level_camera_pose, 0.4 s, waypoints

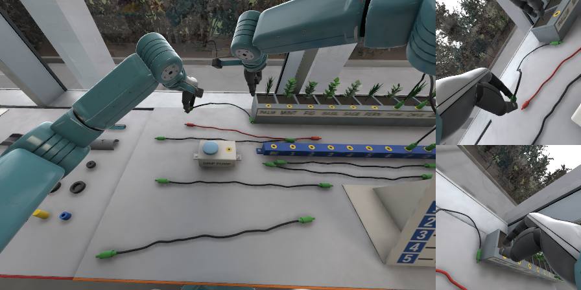R 124 289 492, 18 98 4, 34 -10 93, 2, tips 14 34 124, 17 57 127, 6 43 73. L -97 321 438, -13 99 6, -27 2 -96, 2, tips 15 -34 125, 16 -58 126, 7 -44 66. Base. Head 0 50. Camera 440, 0 76 64, 100 0 0
R531572373518598504534490593002t500500500i500500500m500500500 L476580360487599506473502404002t500500500i500500500m500500500 B500500500 E500500

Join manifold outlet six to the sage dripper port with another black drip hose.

R535568374520597511505488599013t500494500i498509499m500500499 L473580361482598507478503402000t500492498i501507498m500500499
